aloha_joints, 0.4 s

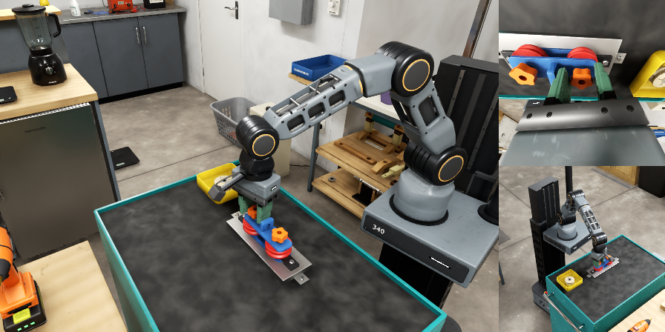R joints 23 29 85 0 66 153, 524 -200 74, 0 -1 -100, 7 -100 1, 40. Torso joints 503. Base. Camera 975 249 598, -59 -61 -54, -72 69 0
[0.405, 0.498, 1.486, -0.004, 1.150, 2.664, 0.43, 0.503, 0.000, 0.000, 0.000]

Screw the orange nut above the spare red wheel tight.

[0.406, 0.497, 1.488, -0.002, 1.149, 1.779, 0.43, 0.503, 0.000, 0.000, 0.000]
